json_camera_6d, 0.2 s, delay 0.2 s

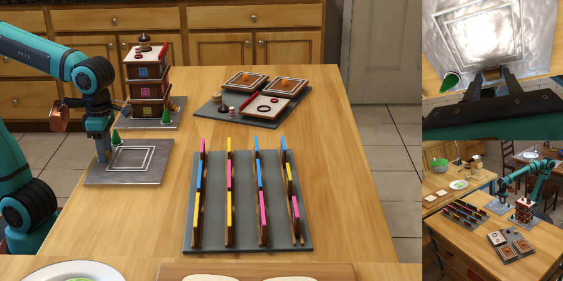R -286 35 1528, 5 89 45, -9 45 -89, 47. Base. Camera 1597, -5 -89 -45
{"arm": {"position": [-0.286, 0.035, 1.528], "rotation": [0.995, -0.002, -0.097, -0.086, 0.453, -0.888], "gripper": 0.047}, "base": [0.000, 0.000, 0.000]}

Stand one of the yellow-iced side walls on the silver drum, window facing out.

{"arm": {"position": [-0.269, 0.012, 1.514], "rotation": [0.998, -0.021, -0.058, -0.042, 0.452, -0.891], "gripper": 0.047}, "base": [0.000, 0.000, 0.000]}
